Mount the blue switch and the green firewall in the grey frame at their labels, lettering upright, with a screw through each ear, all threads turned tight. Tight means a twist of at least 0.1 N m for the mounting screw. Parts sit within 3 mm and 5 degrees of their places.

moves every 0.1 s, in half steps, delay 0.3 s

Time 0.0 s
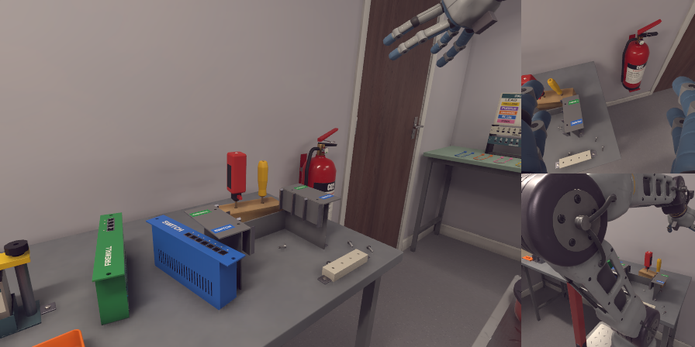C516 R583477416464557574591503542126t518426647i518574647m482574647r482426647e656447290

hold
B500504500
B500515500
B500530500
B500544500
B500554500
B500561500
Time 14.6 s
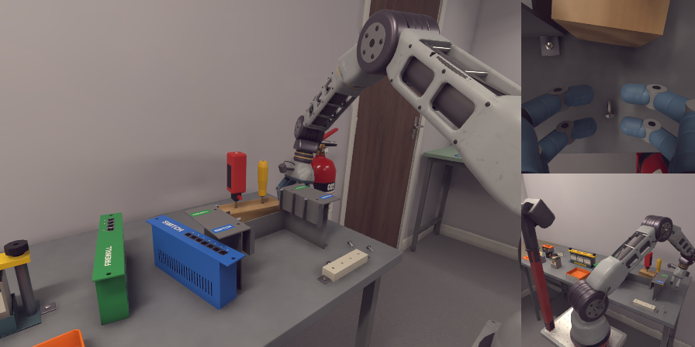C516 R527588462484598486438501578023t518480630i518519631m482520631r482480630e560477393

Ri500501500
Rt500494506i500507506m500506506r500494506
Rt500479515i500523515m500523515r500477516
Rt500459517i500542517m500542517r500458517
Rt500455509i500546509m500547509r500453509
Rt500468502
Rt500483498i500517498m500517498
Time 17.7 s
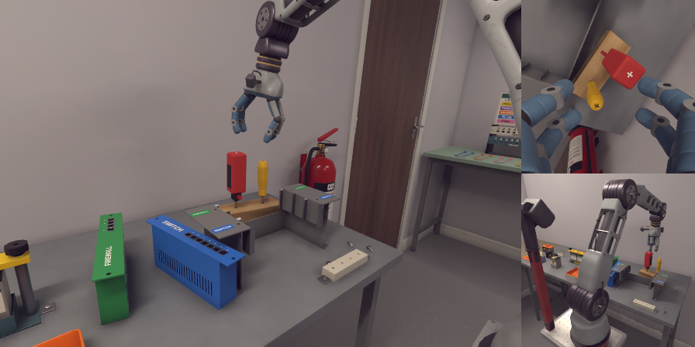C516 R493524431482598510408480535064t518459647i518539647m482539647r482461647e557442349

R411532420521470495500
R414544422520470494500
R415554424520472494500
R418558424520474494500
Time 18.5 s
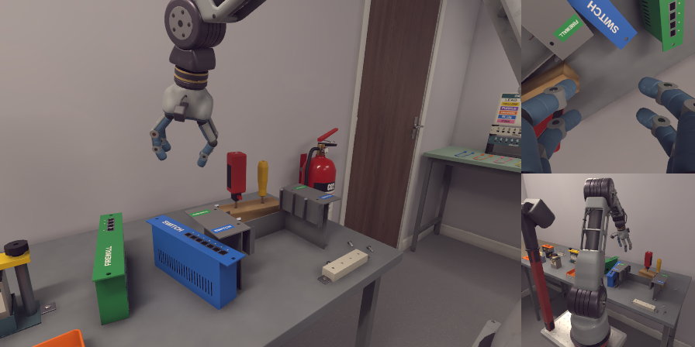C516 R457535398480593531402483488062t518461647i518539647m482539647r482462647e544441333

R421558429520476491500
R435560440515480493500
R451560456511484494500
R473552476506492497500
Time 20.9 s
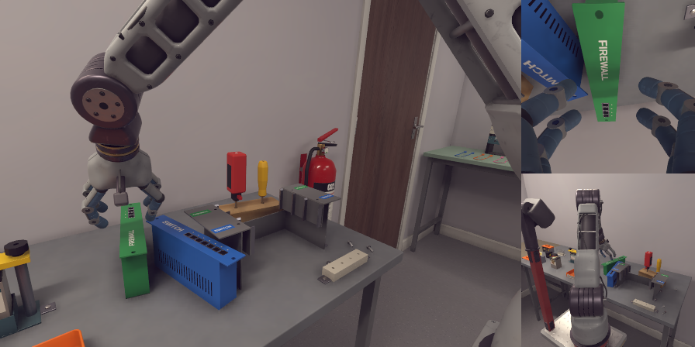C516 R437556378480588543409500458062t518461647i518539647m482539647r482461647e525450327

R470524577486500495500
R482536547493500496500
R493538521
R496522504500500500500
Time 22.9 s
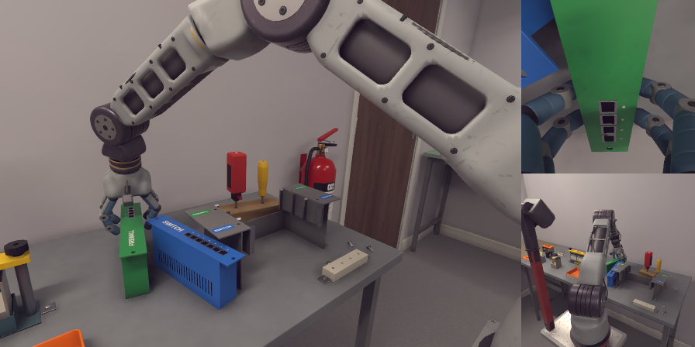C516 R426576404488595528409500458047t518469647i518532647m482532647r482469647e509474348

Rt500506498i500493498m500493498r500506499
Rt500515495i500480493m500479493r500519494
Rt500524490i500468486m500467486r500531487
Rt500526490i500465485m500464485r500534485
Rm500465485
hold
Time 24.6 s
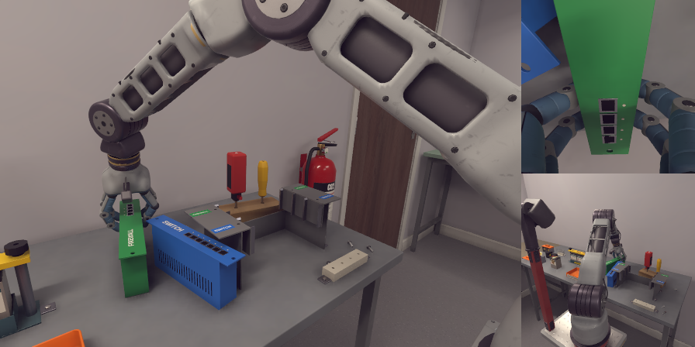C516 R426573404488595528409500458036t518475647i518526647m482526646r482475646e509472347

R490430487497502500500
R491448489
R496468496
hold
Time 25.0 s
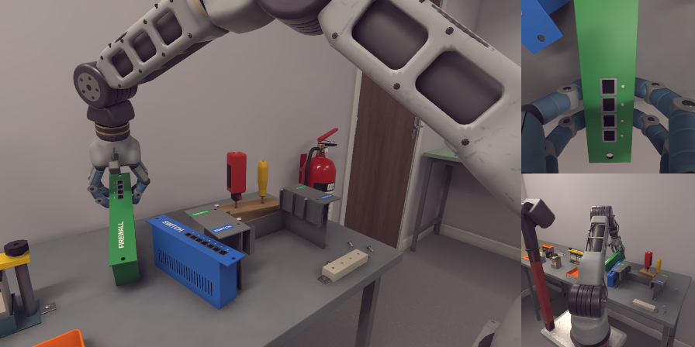C516 R422557401487595529409500458036t518475647i518527647m482526646r482475646e512468344

hold
R501496499
R501498496
R502502480
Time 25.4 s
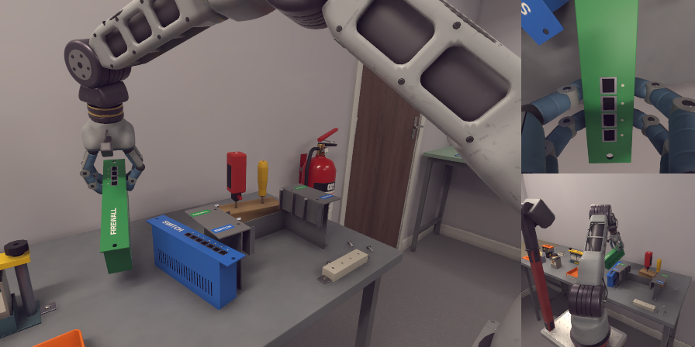C516 R421550400487595529409500459036t518475647i518527647m482526646r482475646e512467343

R505508463497500497500
R506512450
R506514448i500465484
R508514446
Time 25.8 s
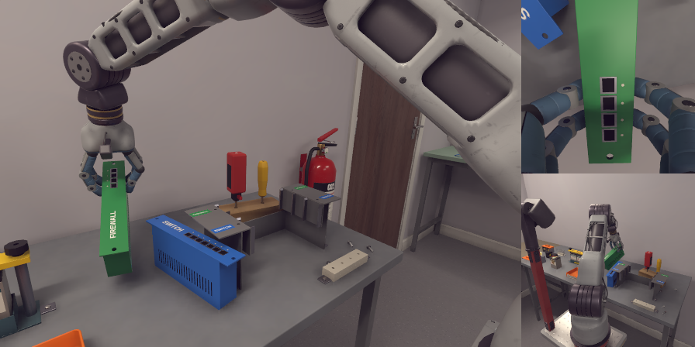C516 R421551398487595529409500459036t518475647i518527647m482526646r482475646e512466342

R508516452496500499500
R502520469490500496500
R498522493486500495500
R493526510481500493500
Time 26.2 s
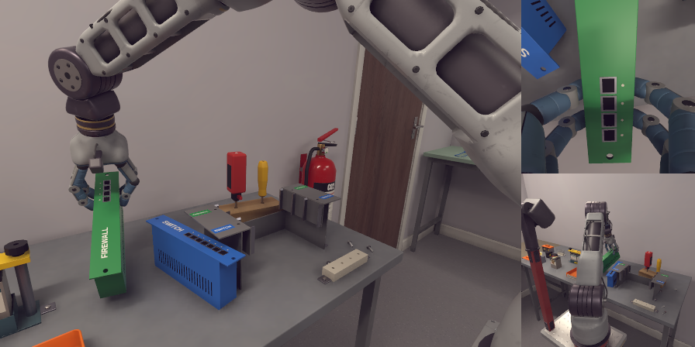C516 R423555387488595529409501459036t518475647i518527647m482526646r482475646e513463337

R492526520480500492500
R491526524479500490500
R491524524479500490500
R491526524476500491500
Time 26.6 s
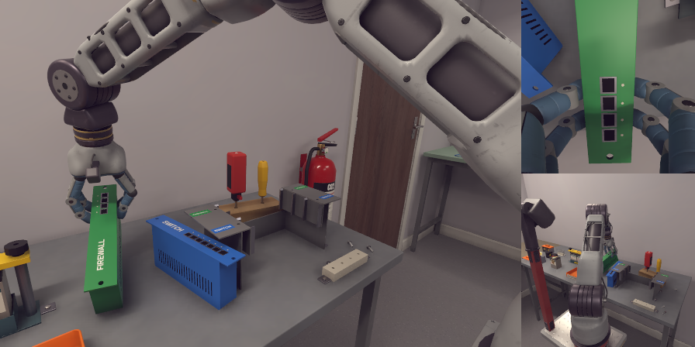C516 R422561386491598520409500459036t518475647i518527647m482526646r482475646e511466339

R489526523476500491500
R491528524477500489500
R492528520477500489500
R493526519479500490500
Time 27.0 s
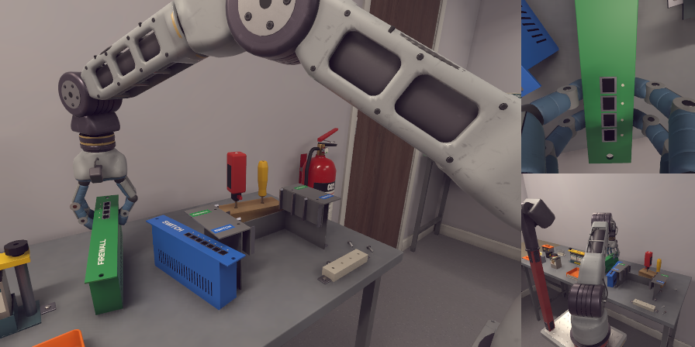C516 R420567390497600506409500459036t518475647i518527647m482526646r482475646e505478346

R495522514481500493500
R497512509
R500502503494500497500
hold
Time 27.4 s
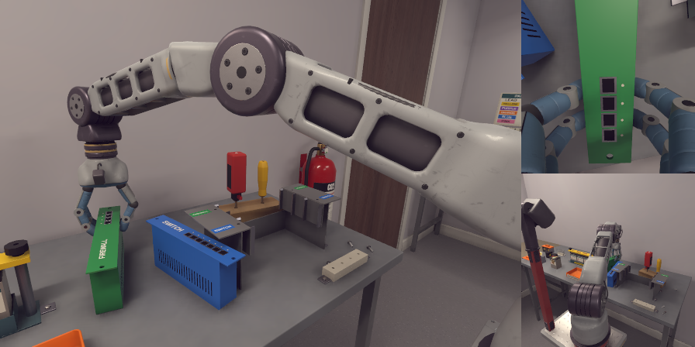C516 R418574394504600492409500459036t518475647i518527647m482526646r482475646e499495355

hold
R500494500
Rt500525490m500466486r500532487
hold
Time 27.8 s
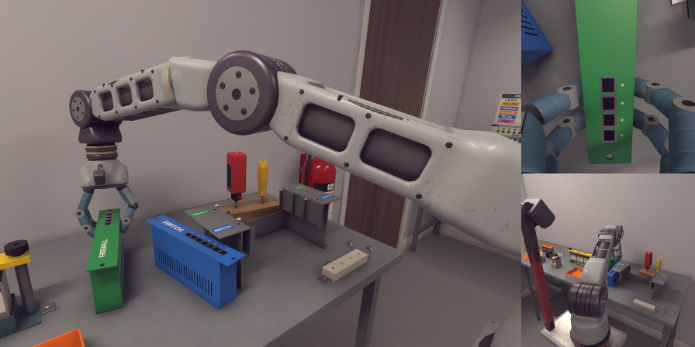C516 R418575395505599489409500459036t518475647i518527647m482526646r482475646e497501357

hold
R501500499500500500500t500521492i500469487m500470489r500528490
Rt500509497i500486496m500487497r500512497
Rt500499500i500501500m500500501r500500501
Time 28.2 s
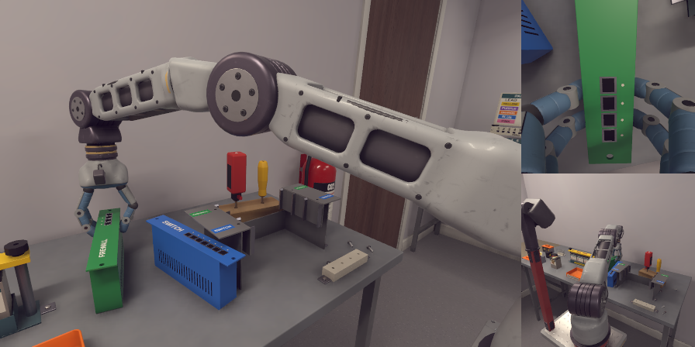C516 R418575395505599489409500459036t518475647i518527647m482526646r482475646e497502357

Rm500501500r500499500
Ri500501500
Rt500500499i500501500m500500499
Rt500499500i500502500m500501500r500499500
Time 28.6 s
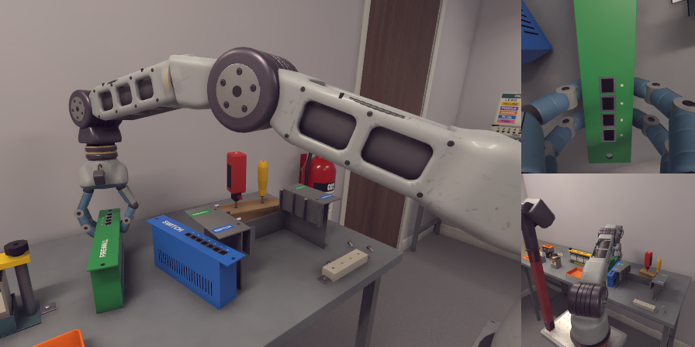C516 R418574395504599490409500459039t518473647i518528647m482528647r482473646e497500356

Rt500494500i500506500m500506500r500495500
Rt500490500i500508500m500510500r500489500
Rt500489500i500509500m500510500r500489500
Rt500494500m500506500r500493500
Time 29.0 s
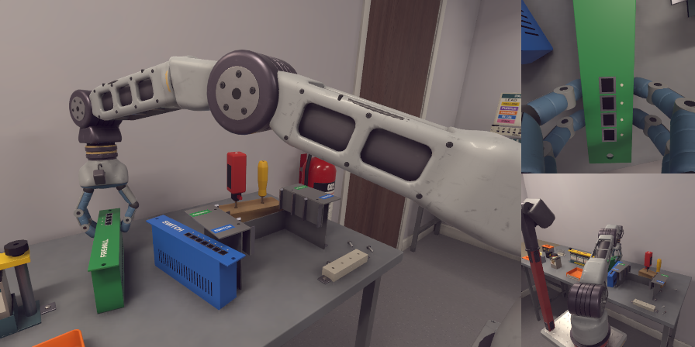C516 R418574395505599490409500459042t518471647i518530647m482529647r482472646e497501357

hold
hold
hold
hold
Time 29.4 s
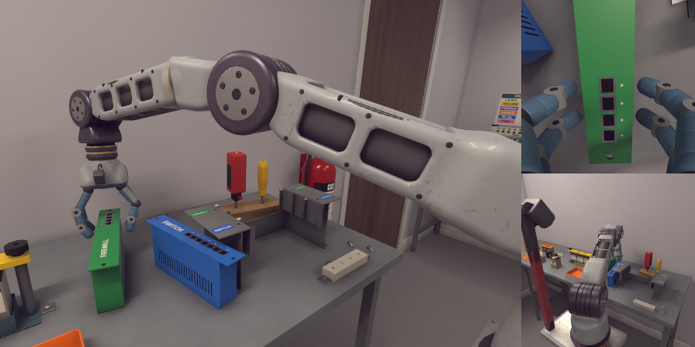C516 R418575395505599489409500459062t518461647i518539647m482539647r482462646e497501357

hold
R500502500
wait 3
R503502494506500503500
R508506486513500507500
R512502476521500510500
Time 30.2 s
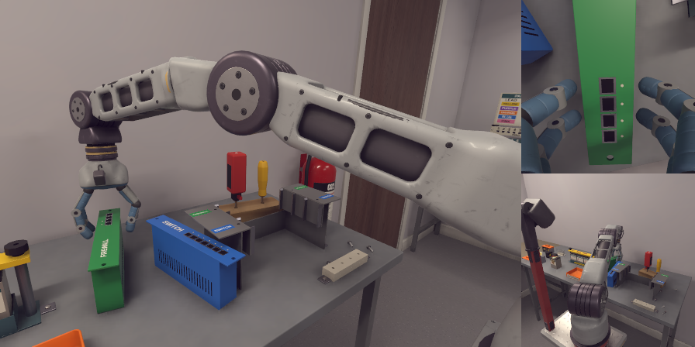C516 R418575395505599489409500459062t518461647i518539647m482539647r482462646e497501357

R514502471528500511500
R515500464534500514500
R516502463537500516500
R518502462538502518500
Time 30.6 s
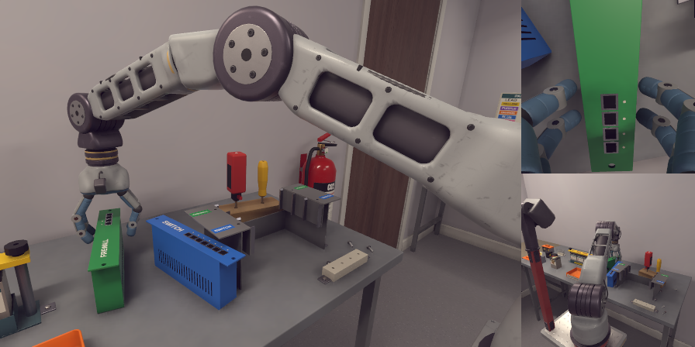C516 R420576392500600500409500459062t518461647i518539647m482539647r482462646e500490352

R518504462537502516500
R515504464534500514500
R512504470530500512500
R510502479523500511500
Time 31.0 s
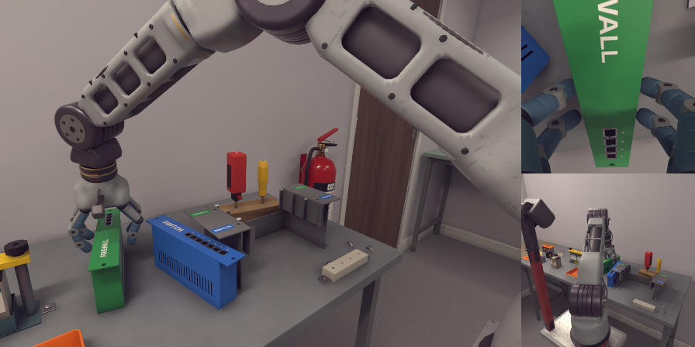C516 R423576385489596526408500460062t518461647i518539647m482539647r482462646e506472340

R507500484516500507500
R503500491509500503500
hold
hold
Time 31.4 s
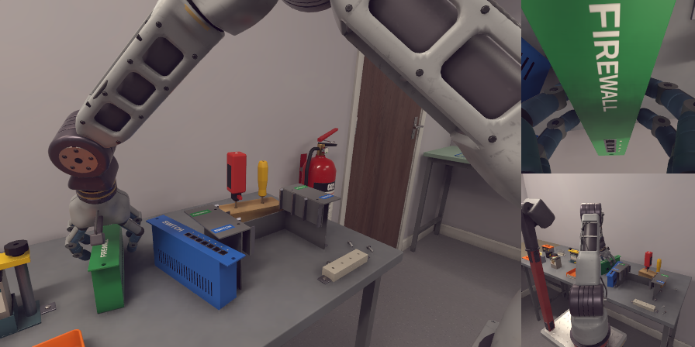C516 R425577380481588543409500459062t518461647i518539647m482539647r482462646e509465332

hold
R500498503500498500500t500502500i500498500m500498500r500502500
R499496504t500505500i500495500m500495500r500505501
Rt500505500
Rt500505500i500495500m500495500r500505500
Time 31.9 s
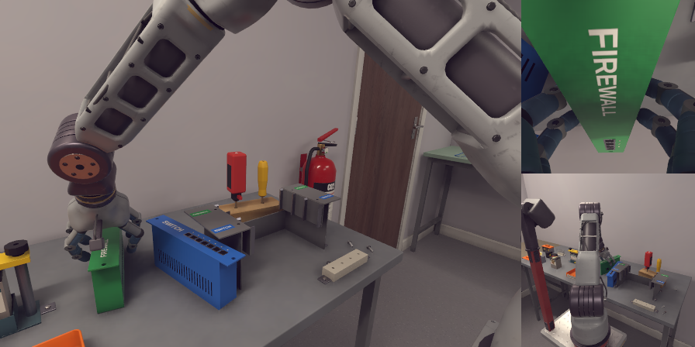C516 R425576379480587546409500459062t518461647i518539647m482539647r482462646e510464330

Rt500505500i500494500m500495500r500505500
Rt500505500i500494500m500495500r500506500
Rt500505500i500494500m500495500r500505500
Rt500506500i500494500m500495500r500505500
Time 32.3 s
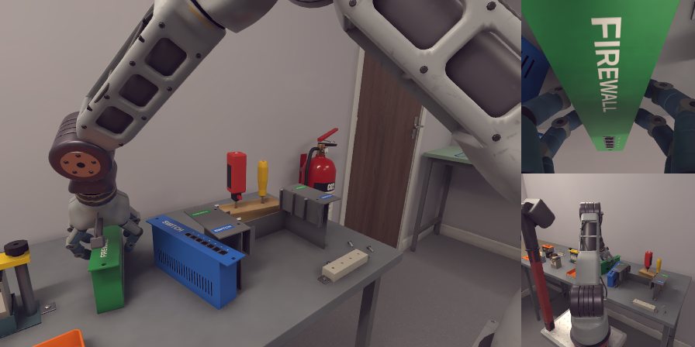C516 R425576380480587545409500458051t518467647i518534647m482534647r482467647e510464330

Rt500506500i500494500m500495500r500506500
Rt500501500i500499500m500495500
Rt500506498i500491497m500492498r500508498
Rt500515495i500477492m500479493r500521493
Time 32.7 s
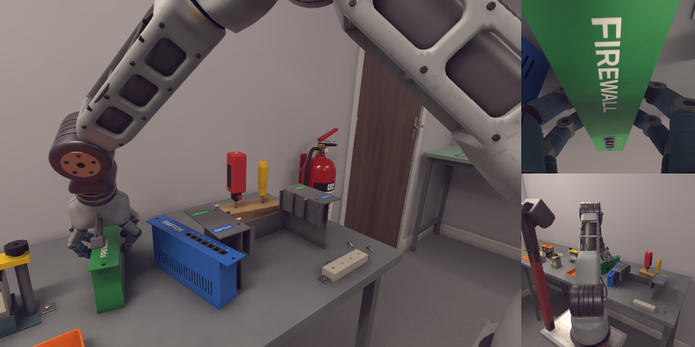C516 R425576380480587545409500458039t518473647i518528647m482528647r482472647e510464330

Rt500524491i500466486m500468487r500533486
Rt500525490i500464484m500466485r500534484
R500496500r500534485
R500480500
R500460500
R499430499
R500408497
R503402497
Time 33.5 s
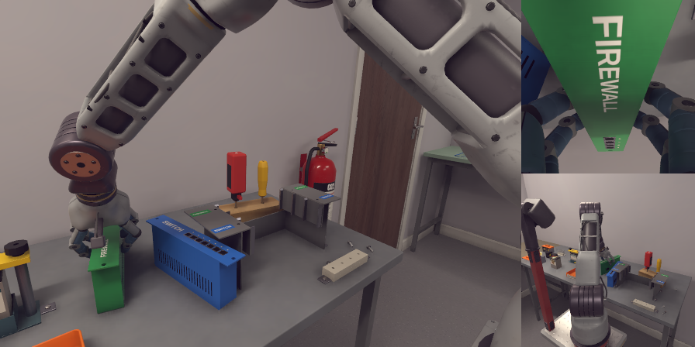C516 R425576380480587545409501459036t518474646i518526647m482526646r482475646e510464330

R503410500
R503430500
R501446499
R501470499
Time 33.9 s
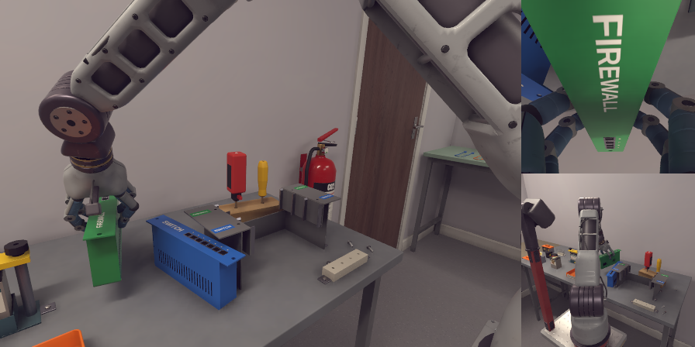C516 R425560380480587545409500458036t518475646i518526647m482526646r482475646e516457328

R501486499
hold
R500494500499500501500
hold
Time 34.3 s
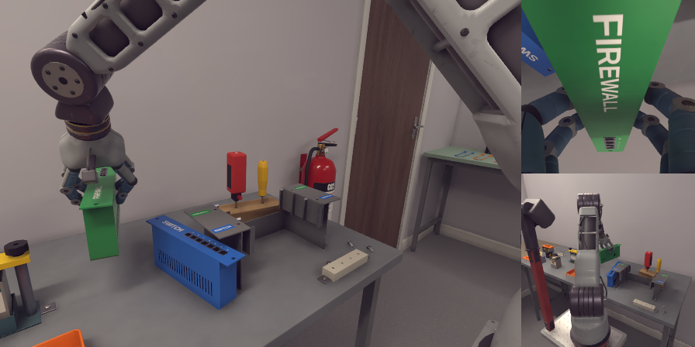C516 R425549380480587545409500458036t518475646i518526647m482526646r482475646e520454327

R501496499
R501492499
R504476499499502499500
R511458500499504499500
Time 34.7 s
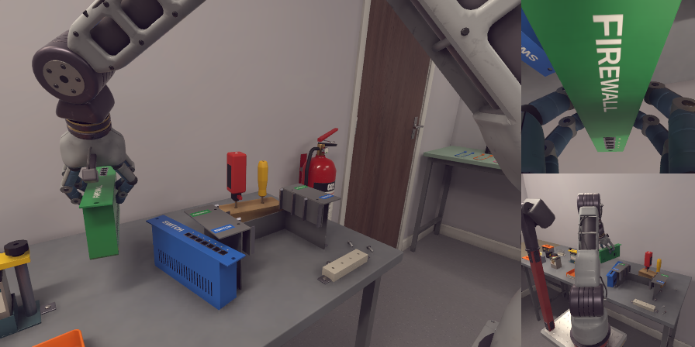C516 R425549380479587545409500459036t518474646i518526647m482526646r482475646e520454328

R533446501494514500500
R558444506492526500500
R585446510490536499500
R599452510490542499500
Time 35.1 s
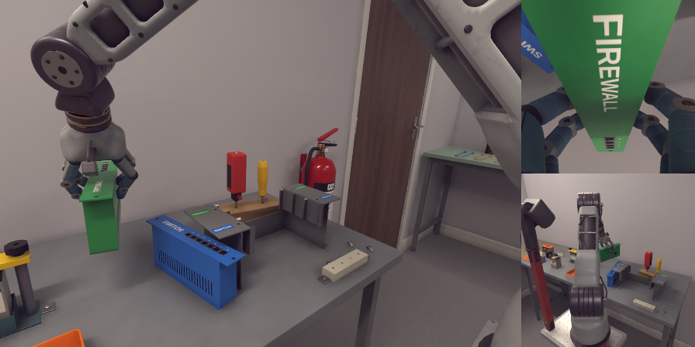C516 R426546380480587545408500460036t518475646i518526647m482526646r482475646e522453327

R605456510490546499500
R603460511491546497500
R605462515494548497500
R605464521496550496500
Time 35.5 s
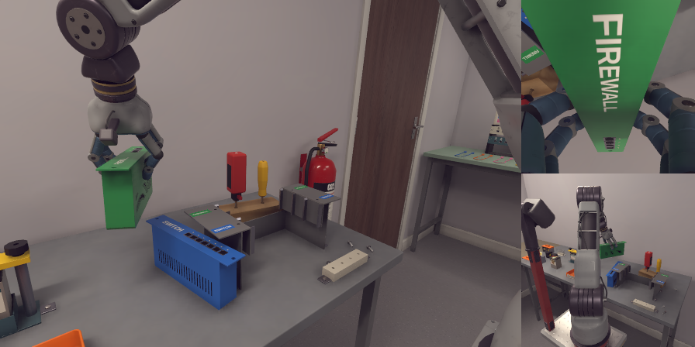C516 R442536382490590543402498482036t518475646i518526647m482526646r482475646e532446326

R604470531499552496500
R603478543500554494500
R599490559503554494500
R590504571503554494500
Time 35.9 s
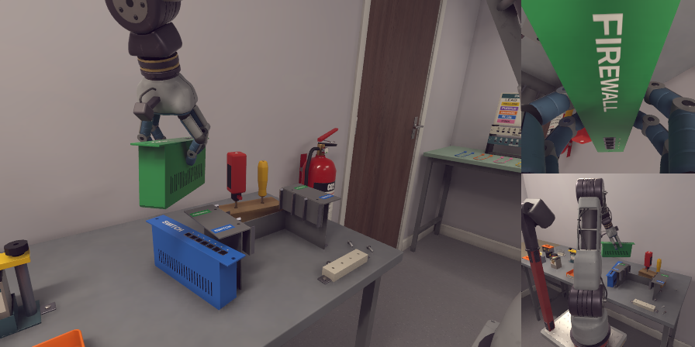C516 R464529385506592539401499516036t518474646i518526647m482526646r482475646e543440326

R576516582506552494500
R567522587508548494500
R555526581510542493500
R545524566508534494500
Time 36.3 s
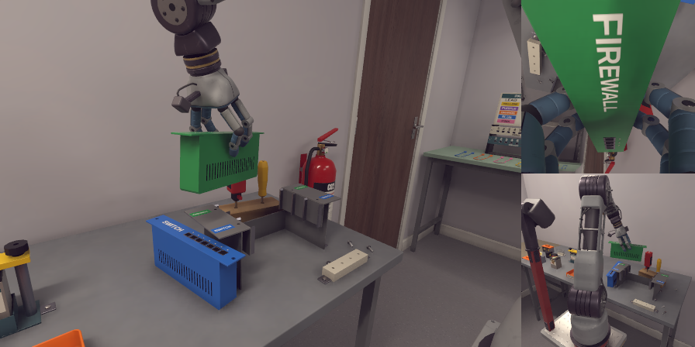C516 R485527396523591535414502552036t518474646i518526647m482526646r482475646e548439330

R526528542506520497500
R512526520504510499500
R503516506
hold
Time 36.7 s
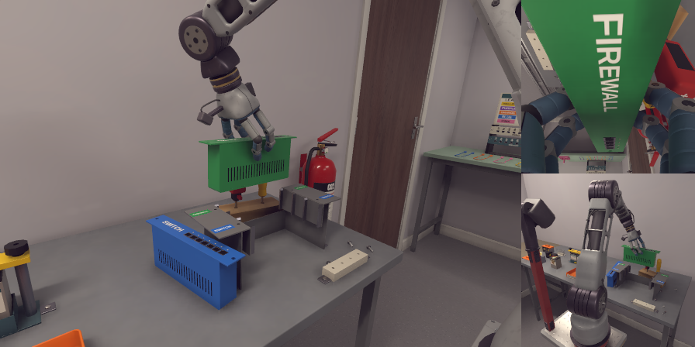C516 R497533412537588530434501575036t518475646i518526647m482526646r482475646e544443340

hold
R499496499
R499498499
R500508500
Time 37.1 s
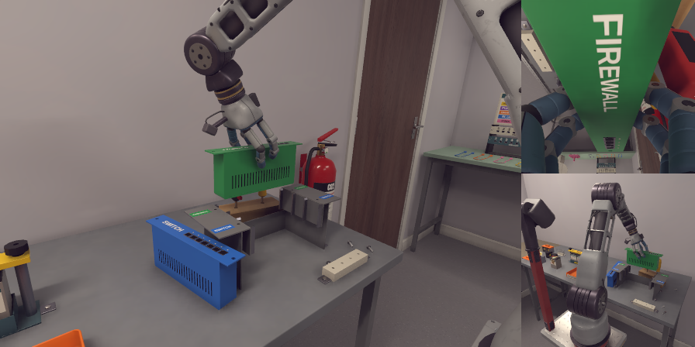C516 R499537415539587530438501578036t518475646i518526647m482526646r482475646e543444342

R503518500
R503524500
R503524500
R500526500
R500526500
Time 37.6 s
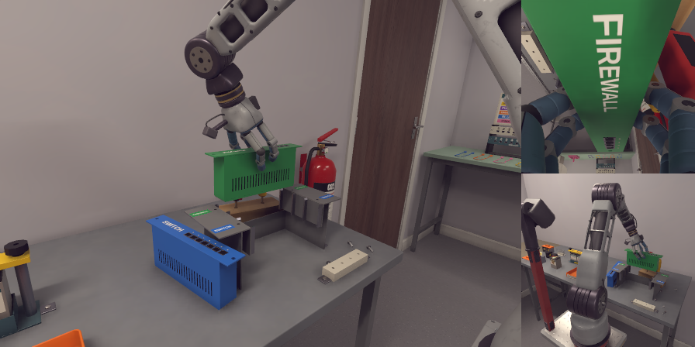C516 R499539415539587530437501578036t518475646i518526647m482526646r482475646e542445343

R499528499
R499532499
R499546499
R500558500
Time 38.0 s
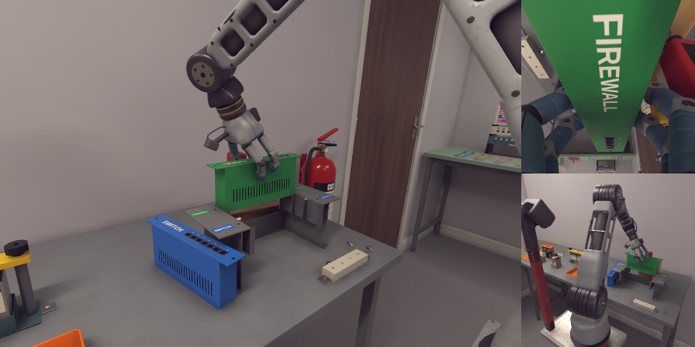C516 R500546415539587530438501578036t518475646i518526647m482526646r482475646e541446344

R500562500
R500558500
R499548499
R499536499
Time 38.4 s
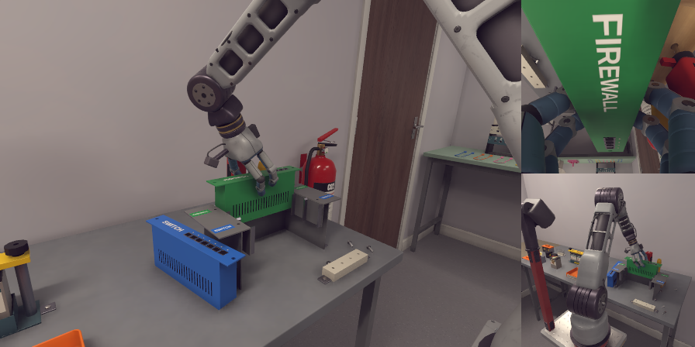C516 R500556415539587530438501578036t518475646i518526647m482526646r482475646e537449347

R499516499
hold
hold
hold
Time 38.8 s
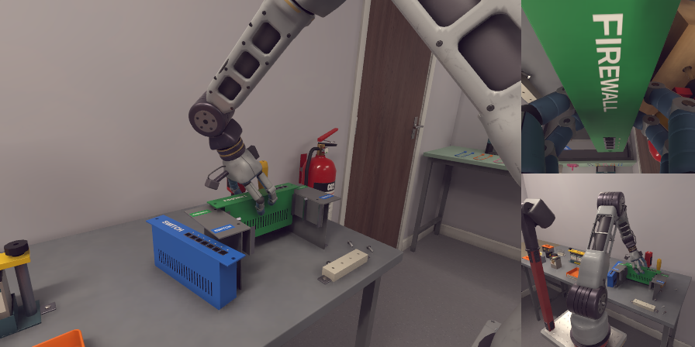C516 R500567415539587530438501578036t518474646i518526647m482526646r482475646e533453350

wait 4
R501496499
R503500500t500518494i500473490m500474491r500526490
R503504500t500506499i500490498m500491498r500509498
R500504500t500499500i500500501m500500501r500500501
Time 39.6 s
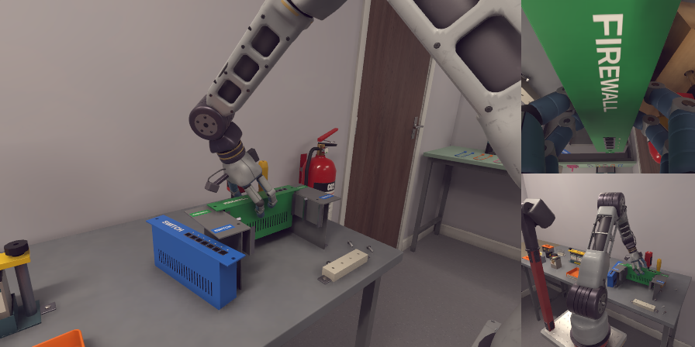C516 R500568415539587530438501578036t518475646i518526647m482526646r482475646e533453350

Ri500501500m500501500r500499500
R500502500499500499500
Rt500500499i500500499m500500499r500500499
Rt500498499i500502499m500502499r500498499
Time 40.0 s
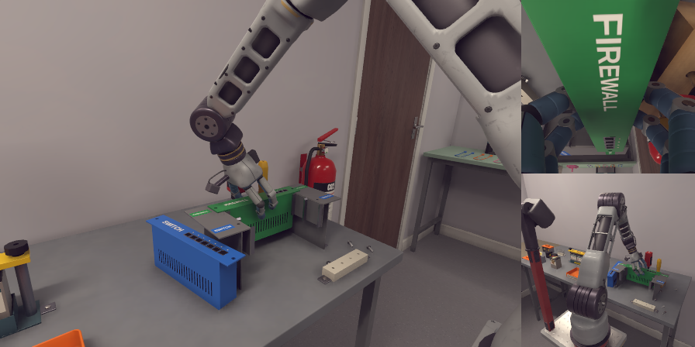C516 R500568415539587530438500578039t518473647i518528647m482528647r482473647e533453351

Rt500493500i500507500m500507500r500493500
Rt500491500i500509499m500509500r500491500
Rt500494500i500506500m500506500r500494500
R500502500t500498500
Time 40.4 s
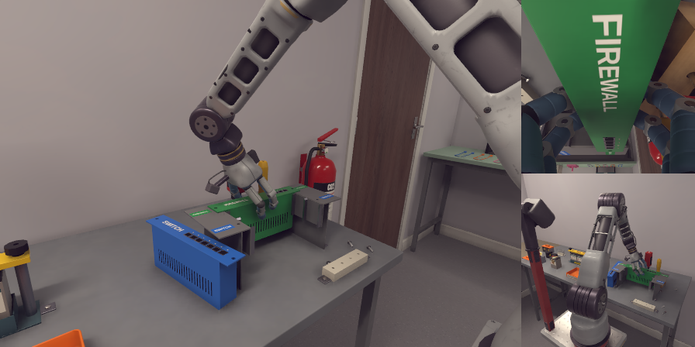C516 R500568415539587530438501578042t518471646i518529647m482529646r482471646e533454351

hold
hold
hold
R500490500
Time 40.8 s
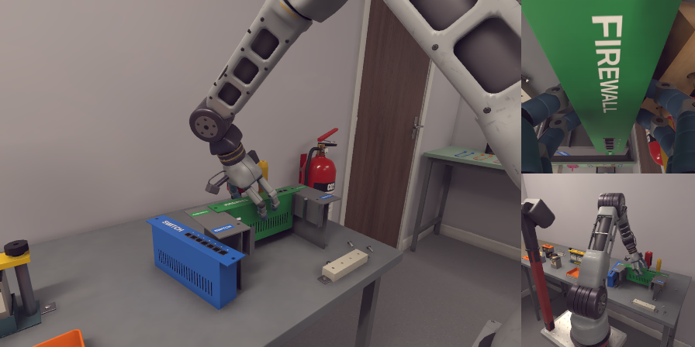C516 R500569415539587530438501578056t518464646i518536646m482536646r482464646e533454351

R500480500
R500472500
R500472500
R501472499
R500474500
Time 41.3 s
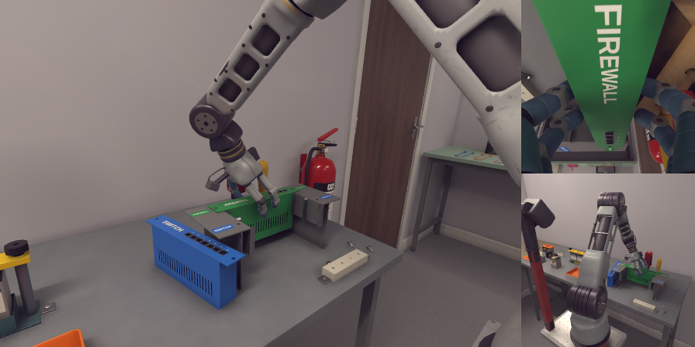C516 R500566415539587530437501578056t518464646i518536647m482536646r482464646e533453350

R499472499
R497470500
R496458499501502501500
R490444496500506503500
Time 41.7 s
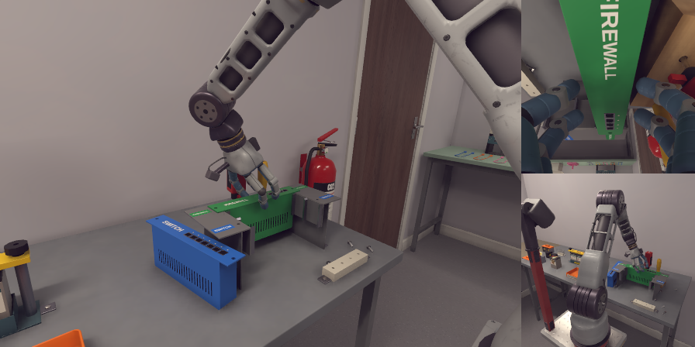C516 R500560415539587530437501578056t518464646i518536647m482536646r482464646e535451349

R476430491500518508500
R459434485500530514500
R436456477502546518500
R420486470500558523500
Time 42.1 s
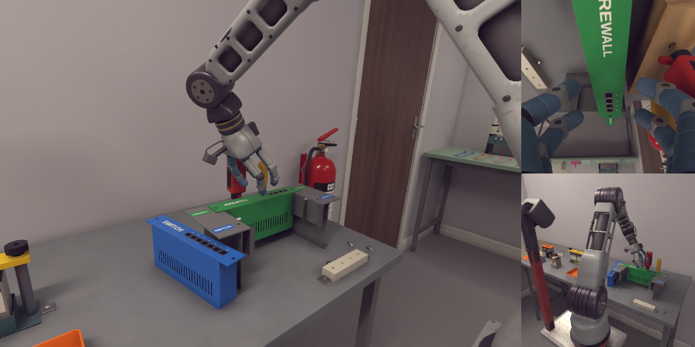C516 R499551414538588529440500580056t518464646i518536647m482536646r482464646e538448346

R408512469499566521500
R405522466499570521500
R402532466496574518500
R403530465495576517500
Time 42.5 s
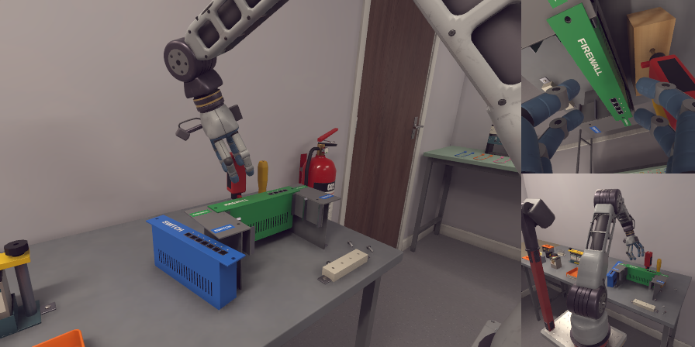C516 R485544409534593517472493596056t518464646i518536647m482536646r482464646e535450346

R402532466493576513500
R406532465494572509500
R422538469493562504500
R439544471494546503500
